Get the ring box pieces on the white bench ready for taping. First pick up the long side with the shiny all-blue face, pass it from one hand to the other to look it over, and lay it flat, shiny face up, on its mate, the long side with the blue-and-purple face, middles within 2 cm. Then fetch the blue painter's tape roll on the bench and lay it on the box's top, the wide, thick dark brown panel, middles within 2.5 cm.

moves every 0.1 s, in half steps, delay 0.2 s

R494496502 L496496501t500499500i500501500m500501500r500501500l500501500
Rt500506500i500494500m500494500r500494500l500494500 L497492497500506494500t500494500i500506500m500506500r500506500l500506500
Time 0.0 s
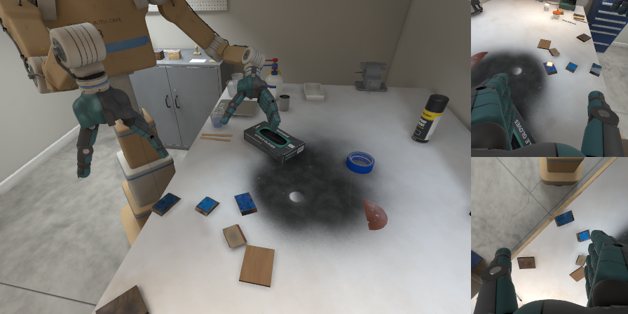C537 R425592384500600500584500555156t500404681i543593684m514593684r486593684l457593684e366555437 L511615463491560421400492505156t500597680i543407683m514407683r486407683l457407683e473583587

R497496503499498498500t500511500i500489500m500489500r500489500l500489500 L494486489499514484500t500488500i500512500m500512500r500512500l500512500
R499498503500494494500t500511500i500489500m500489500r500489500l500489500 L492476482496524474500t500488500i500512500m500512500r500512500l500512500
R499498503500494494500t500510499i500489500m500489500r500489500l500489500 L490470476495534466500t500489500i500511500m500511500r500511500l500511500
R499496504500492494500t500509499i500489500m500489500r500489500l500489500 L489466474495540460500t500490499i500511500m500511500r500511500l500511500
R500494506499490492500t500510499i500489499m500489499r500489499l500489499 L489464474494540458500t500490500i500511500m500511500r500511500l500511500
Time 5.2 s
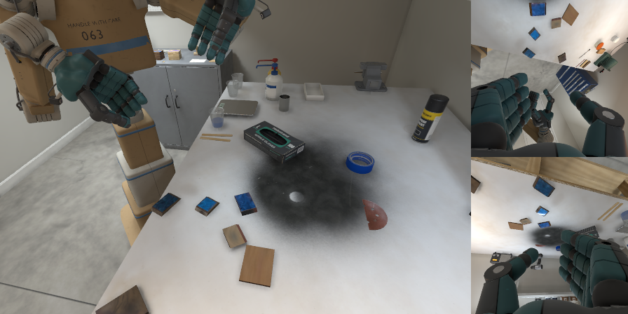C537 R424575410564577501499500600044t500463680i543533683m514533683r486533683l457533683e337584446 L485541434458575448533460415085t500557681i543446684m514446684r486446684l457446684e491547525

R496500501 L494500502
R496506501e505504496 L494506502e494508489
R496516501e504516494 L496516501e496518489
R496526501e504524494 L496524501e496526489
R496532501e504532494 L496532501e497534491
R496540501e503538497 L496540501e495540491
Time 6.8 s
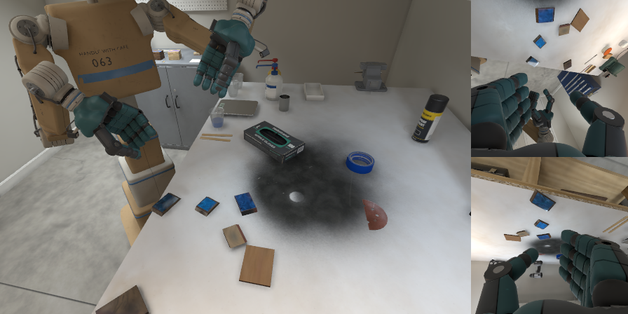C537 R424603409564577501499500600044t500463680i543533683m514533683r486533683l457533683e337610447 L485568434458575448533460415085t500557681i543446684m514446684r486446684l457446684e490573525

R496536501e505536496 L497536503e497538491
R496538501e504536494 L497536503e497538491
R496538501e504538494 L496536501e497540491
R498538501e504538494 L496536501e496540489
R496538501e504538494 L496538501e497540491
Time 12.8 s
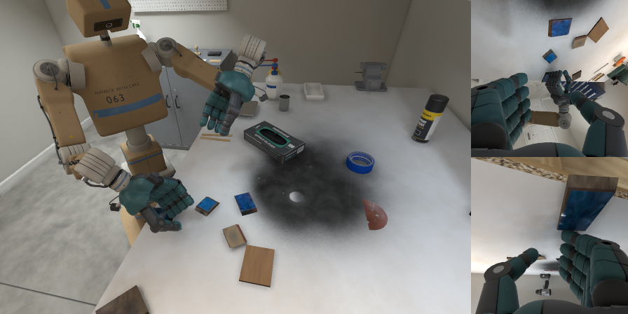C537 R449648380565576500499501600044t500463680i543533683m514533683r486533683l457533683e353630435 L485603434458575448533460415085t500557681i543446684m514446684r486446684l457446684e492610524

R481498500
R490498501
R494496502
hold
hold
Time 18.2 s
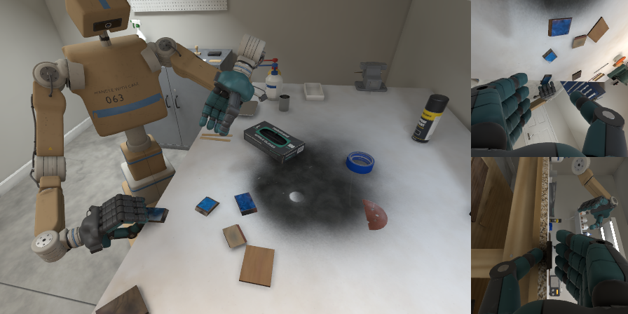C537 R417660391591500540500400500024t500473680i543523683m514523683r486523683l457523683e320644438 L484603433458575449533460415085t500557681i543446684m514446684r486446684l457446684e492610524

R503494503t500504500i500496500m500496500r500496500l500496500
Rt500504500i500496500m500496500r500496500l500496500
Rt500505500i500496500m500496500r500496500l500496500
Ri500496500m500496500r500496500l500496500
Rt500505500i500496500m500496500r500501500l500496500
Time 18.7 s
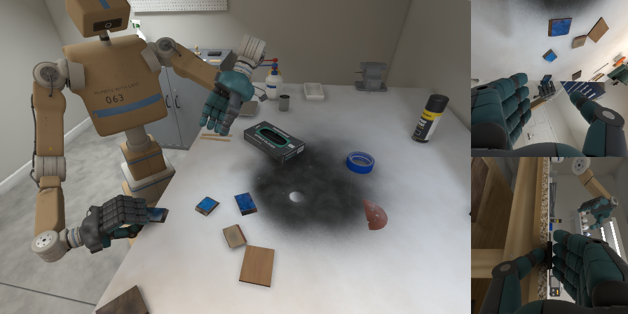C537 R417660391591500540500400500015t500476680i543517683m514517683r486517683l457517683e320644438 L485603434458575448533460415085t500557681i543446684m514446684r486446684l457446684e492610524

Rt500505500i500496500m500496500l500496500
Ri500496500m500496500l500496500
R503488503t500499500i500495500m500495500l500495500
R505474503t500499500
R509452508497496499500i500495500m500500499l500495500
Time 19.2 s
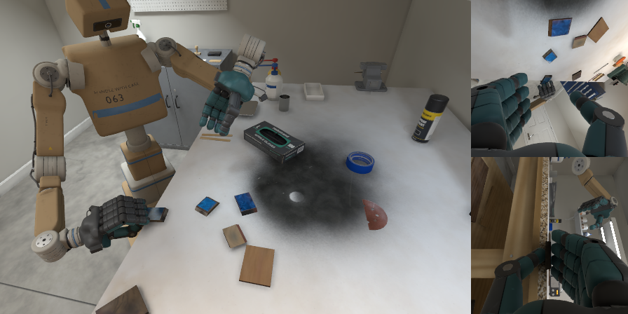C537 R417660391591500541500400500008t500480680i543514684m514514684r486514684l457514684e320644438 L485603434458575448533460415085t500557681i543446684m514446684r486446684l457446684e492610524

R516424511495492497500i500495500m500501500l500495500
R529402518493486498500t500504499i500499500m500499500r500499500l500499500
R532396527492480501500t500509497i500497499m500497499r500497499l500497499
R540400533489478504500t500514495i500495498m500495498r500495498l500495498
R553410539486478509500i500495498m500495498r500494498l500495498
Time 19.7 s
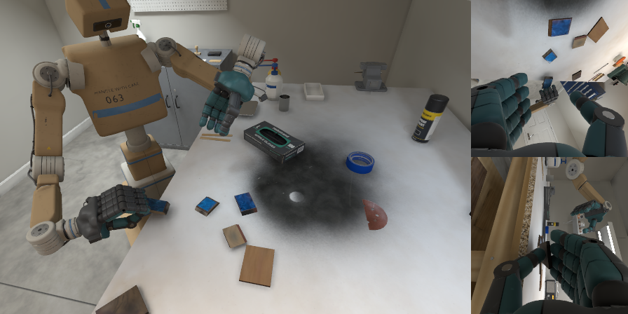C537 R420646393589501546500400503008t500478681i543512684m514512684r486512684l457512684e321642436 L485603433458575448533460415085t500557681i543446684m514446684r486446684l457446684e492610524

R567422543483480512500t500513495i500494498m500494498l500494498
R579432548480482515500r500494498
R586440550477484520500t500511496i500496498m500495498r500495498l500496498
R586446552473486521500t500512495i500495498l500495498
R587450553471490522500m500495498r500495498
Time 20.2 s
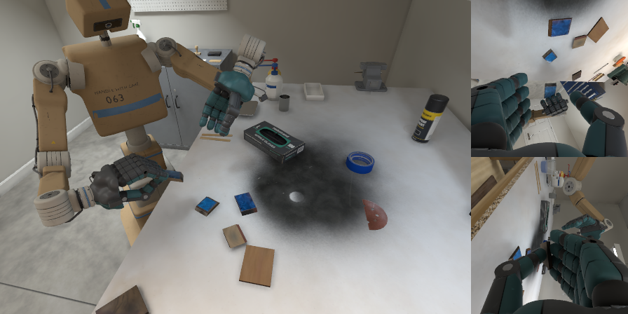C537 R436624403577517561508402518005t500480680i543511683m514511683r486511683l457511683e337631429 L485603433458575449533460415085t500557681i543446684m514446684r486446684l457446684e492610524

R587454553472492524500
R576458551473494521500
R556466541478498518500
R530478526485500511500
R508488510
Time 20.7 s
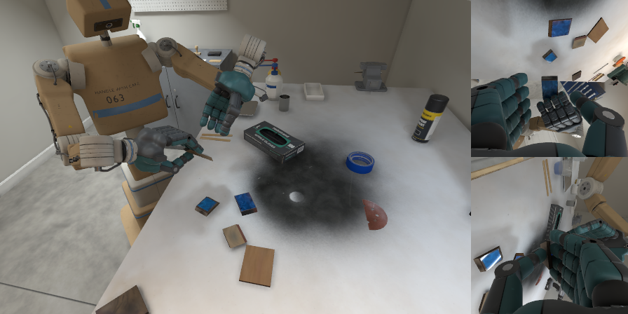C537 R461612418564548560525413543005t500481680i543511683m514511683r486511683l457511683e363615430 L485603434458575448533460415085t500557681i543446684m514446684r486446684l457446684e492610524

R496494501t500510496i500496498l500496498
Rt500508497i500497499m500496499r500496499l500497499
hold
Rt500509497
hold
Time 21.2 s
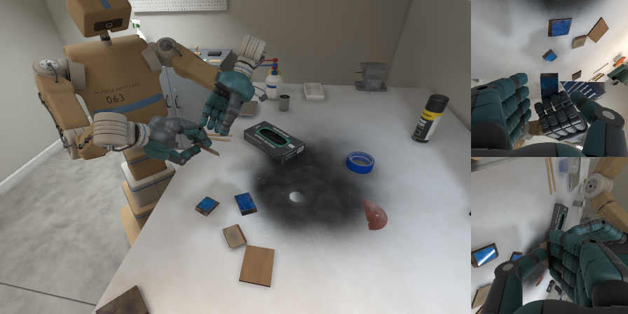C537 R465610420561555556530418549005t500480680i543511683m514511683r486511683l457511683e368611432 L485603434458575448533460415085t500557681i543446684m514446684r486446684l457446684e492610524

R495498504
hold
hold
hold
L493506498499500503500t500498500i500503500m500503500r500503500l500503500
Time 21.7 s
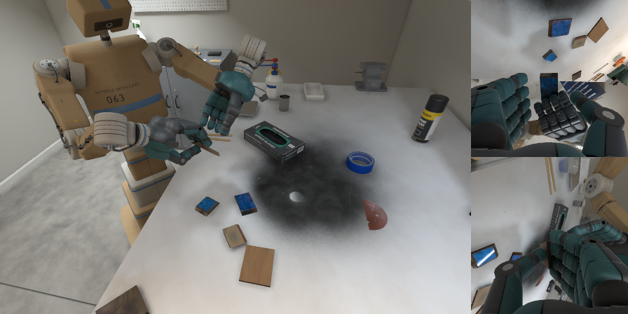C537 R465610421561555556530418549005t500480680i543512684m514512684r486512684l457512684e368611432 L485603434458575448533460415085t500557681i543446684m514446684r486446684l457446684e492610524

L489518493496500506500t500496500i500505500m500505500r500505500l500505500
L487532485492502509500
R496496501 L485542480492502513500t500495500i500505500m500505500r500505500l500505500
L482542478492502513500t500495500i500504500m500504500r500504500l500504500
L481538481493502511500t500498500i500501500m500501500r500501500l500501500
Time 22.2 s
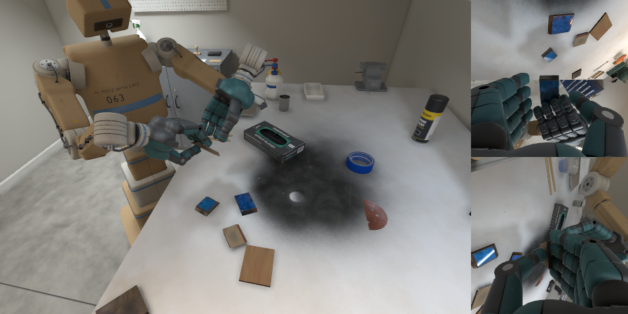C537 R465610421561555556529418549005t500480680i543512684m514512684r486512684l457512684e368611432 L483609431454571446535459416078t500554681i543450684m514450684r486450684l457450684e491614525

L482528485496500506500t500491499i500504500m500504500r500504500l500504500
L483518487497500503500t500499500i500501500m500501500r500501500l500501500
L487508492t500492499i500504500m500504500r500504500l500504500
L490504495t500501500i500499500m500499500r500499500l500499500
L493500498
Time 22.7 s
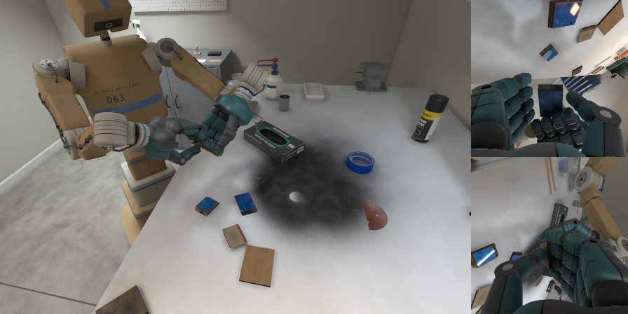C537 R465610421561555556529418549005t500480680i543512684m514512684r486512684l457512684e368611432 L479618426448564444537458417069t500549680i543454684m514454684r486454684l457454684e486622526

Li500499500m500499500r500499500l500499500
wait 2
Lt500495500i500505500m500505500r500505500l500505500
hold
Li500505500m500505500r500505500l500505500
Lt500495500i500505500m500505500r500505500l500505500
Lt500495500i500505500m500505500r500505500l500505500
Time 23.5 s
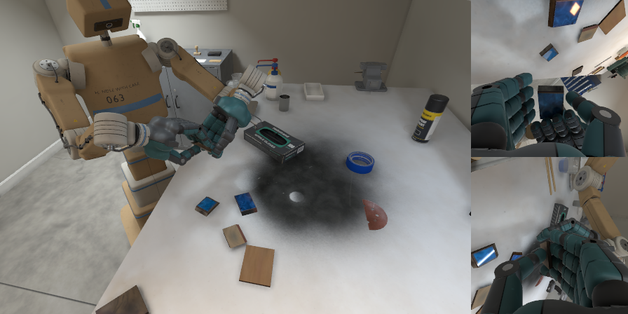C537 R465610421561555556529418549005t500480680i543512684m514512684r486512684l457512684e368611432 L479619425448564444537458417066t500548680i543456684m514456684r486456684l457456684e485623525

Lt500495500i500506500m500506500r500506500l500506500
Lt500495500i500506500m500506500r500506500l500506500
Lt500499500i500506500m500506500r500506500l500506500
Li500506500m500506500r500506500l500506500
Lt500501500i500506500m500500499r500501500l500506500
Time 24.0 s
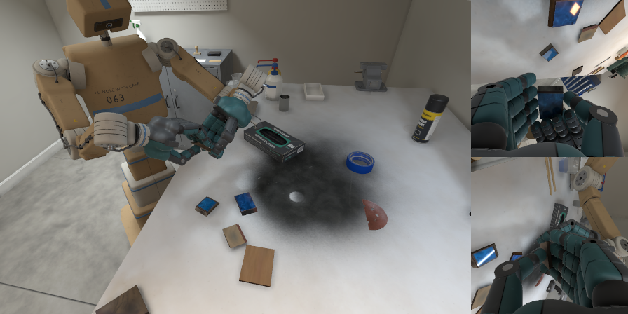C537 R465610421561555557529418549005t500480680i543512684m514512684r486512684l457512684e368611432 L479619425448564444537458417052t500542681i543464684m514464684r486464684l457464684e485623525

Li500506500l500500499
Li500506499
hold
Lm500498500
Li500505500r500499500
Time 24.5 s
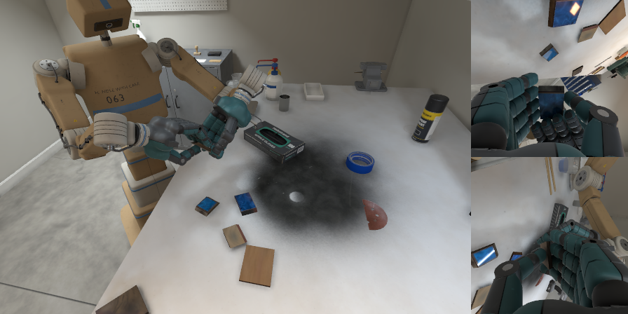C537 R465610421561555556529418549005t500480680i543512684m514512684r486512684l457512684e368611432 L479619425448564444537457417050t500543681i543467684m514467684r486467684l457467684e485623525

hold
hold
Lt500497500i500502500m500502500r500502500l500502500
Lt500493498i500503499m500503499r500503499l500503499
Lt500489498i500505499m500505499r500505499l500505499
Lt500488498
Lt500489498i500505499m500506499r500506499l500506499
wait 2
Rt500504499i500498499m500498499r500498499l500498499
Rt500500501i500501500m500501500r500501500l500501500
Rt500499500
Rt500498500i500502500m500502500r500502500l500502500
Rt500498500i500502500m500502500r500502500l500502500
Rt500497500i500503500m500503500r500503500l500503500
Rt500491500i500511500m500511500r500511500l500511500
Rt500486500i500516500m500516500r500516500l500516500
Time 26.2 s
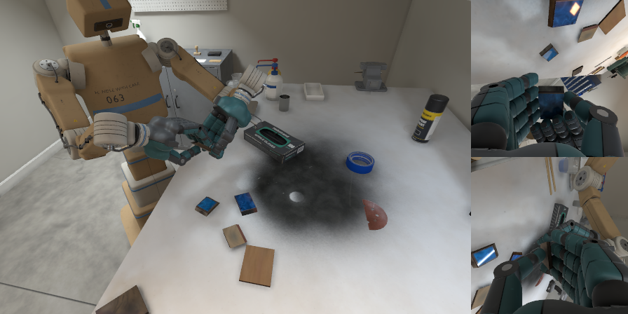C537 R465610421561555556529418549010t500478681i543514684m514514684r486514684l457514684e368611432 L479619425448564444537457417048t500541680i543468684m514468684r486468684l457468684e485623525

Ri500514500m500514500r500514500l500514500
Rt500493500
hold
hold
hold
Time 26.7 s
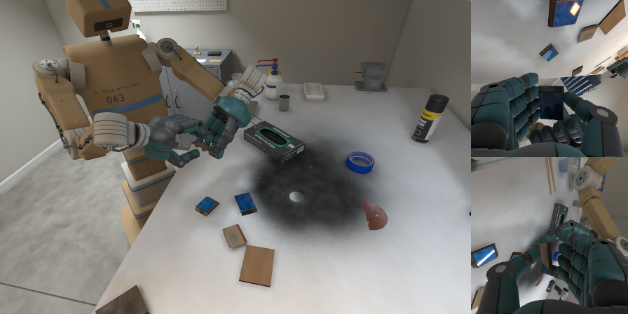C537 R465610421561555557529418549039t500466681i543530684m514530684r486530684l457530684e368611432 L479619425448564444537458417048t500541680i543468684m514468684r486468684l457468684e485623525

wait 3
R494496500
R491494499
R485486492
R475478483
R465474471497502499500 L498496501
R459478459494504500500 L499496498502498499500
R452490442485510501500 L507500489507490502500
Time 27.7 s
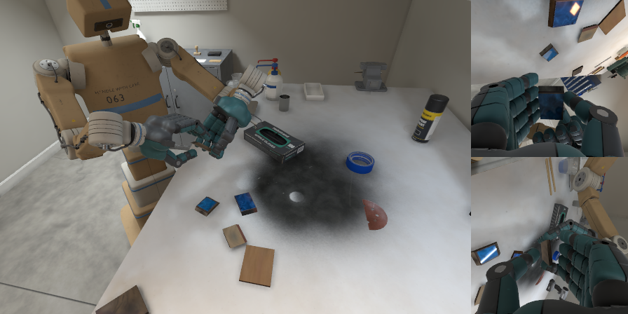C537 R463608418561555556530418549039t500466681i543531684m514531684r486531684l457531684e366610430 L479619425448564444537458417048t500541680i543468684m514468684r486468684l457468684e485623525

R443506424473518502500 L520508477516478505500
R435518412466524505500 L529514465526468508500
R428518410464524506500 L535516459530462509500
R424514409462524506500 L537518460533458510500
R421510412462526506500 L532520464535456510500
